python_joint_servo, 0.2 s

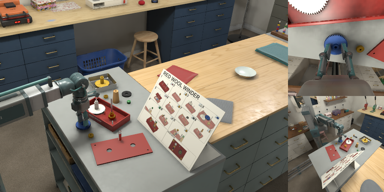R joints 65 92 49 49 0 -92 -10, 287 -506 37, 0 0 -100, -81 -58 0, 31. Torso joints 635. Base. Camera -911 -515 986, 80 -20 -56, -22 -98 4
arm.servo_j([1.132, 1.606, 0.049, 0.049, -0.004, -1.602, -0.180])
arm.gripper.move(0.031)
torso.move(0.635)
base.move(0.000, 0.000, 0.000)

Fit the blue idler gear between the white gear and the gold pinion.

arm.servo_j([1.132, 1.606, 0.049, 0.049, -0.004, -1.602, -0.171])
arm.gripper.move(0.009)
